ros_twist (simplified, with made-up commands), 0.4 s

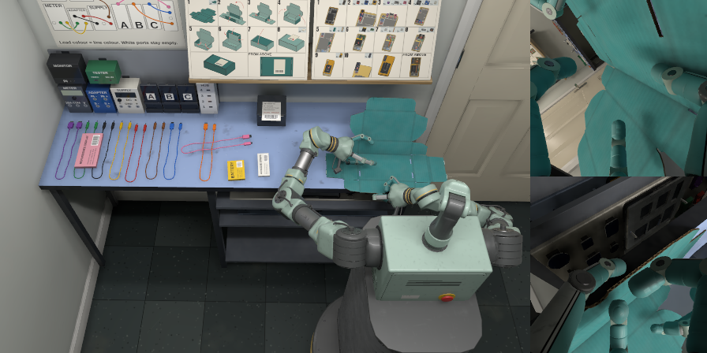R 428 34 790, 49 52 -70, 47 51 72, 10, tips 0 0 147, 16 10 109, -17 10 108. L 564 72 852, -1 -90 -44, 1 44 -90, 87, tips 0 44 146, 47 -27 147, -48 -28 146. Base. Camera -622 443 2421, 57 1 -82, 1 -100 -1

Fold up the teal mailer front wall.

right_twist: {linear: {x: 0.027, y: 0.001, z: 0.053}, angular: {x: 0.00, y: 0.00, z: 0.03}}
right_gripper: {position: 0.010}
right_thumb: {thumb_x: 0.000, thumb_y: 0.000, thumb_z: 0.000}
right_index: {index_x: 0.000, index_y: 0.000, index_z: 0.000}
right_middle: {middle_x: 0.000, middle_y: 0.000, middle_z: 0.000}
left_twist: {linear: {x: 0.000, y: 0.000, z: 0.000}, angular: {x: 0.00, y: 0.00, z: 0.00}}
left_gripper: {position: 0.103}
left_thumb: {thumb_x: 0.000, thumb_y: 0.022, thumb_z: -0.002}
left_index: {index_x: 0.000, index_y: 0.000, index_z: 0.000}
left_middle: {middle_x: 0.000, middle_y: 0.000, middle_z: 0.000}
cmd_vel: {linear: {x: 0.000, y: 0.000}, angular: {z: 0.000}}
